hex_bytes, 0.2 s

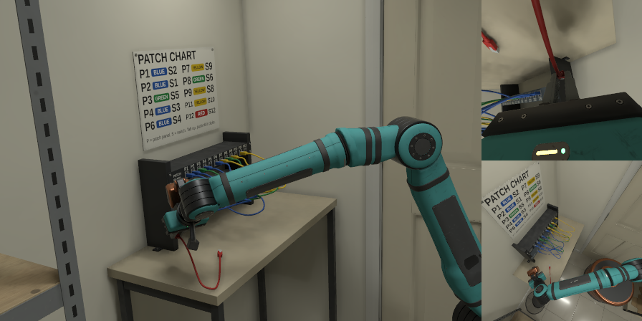R -210 499 1282, -39 64 66, -86 0 -51, 13. Camera 599, -1 23 97, 100 6 0

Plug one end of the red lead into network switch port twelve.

5D17E85F97637ED764FFF
